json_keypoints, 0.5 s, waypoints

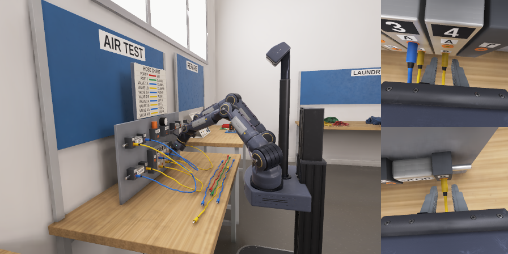R 661 -345 151, 53 0 -85, 1 -100 0, 26. L 662 -71 113, 54 0 -84, 1 -100 0, 26. Base. Camera 98 1299 511, 30 -95 -14, -96 -29 -3
{"right": {"points": [596.6, -344.7, 252.4, 660.6, -321.6, 150.8, 660.8, -367.7, 151.0]}, "left": {"points": [597.0, -72.0, 214.2, 662.4, -94.5, 113.4, 662.1, -48.3, 113.5]}, "base": [0.0, 0.0, 0.000]}

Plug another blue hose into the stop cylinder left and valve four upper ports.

{"right": {"points": [474.9, -339.9, 333.3, 543.9, -340.2, 232.5, 528.7, -383.6, 232.7]}, "left": {"points": [472.7, -19.7, 323.7, 542.1, -18.8, 223.1, 526.5, 24.7, 223.4]}, "base": [0.1, 0.0, 0.000]}
